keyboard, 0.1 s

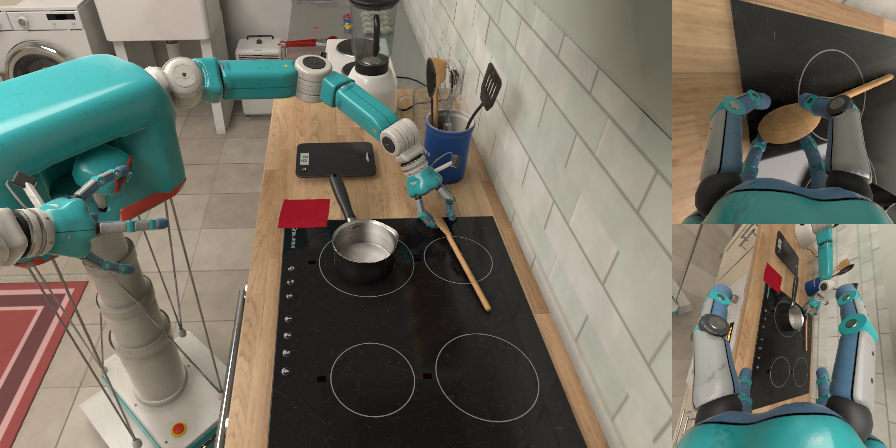R -315 481 575, 46 49 74, 89 -25 -39, 126, tips 0 -73 123, 72 0 123, 0 72 123, -72 0 123. L 242 773 930, 48 79 -39, 56 -61 -55, 45, tips 0 30 123, 28 0 123, 0 -29 123, -28 0 123. Camera 801, -1 65 76, 100 1 0

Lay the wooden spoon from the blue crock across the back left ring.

L> a5 r11 w3 z41 middle 0 -4 -1
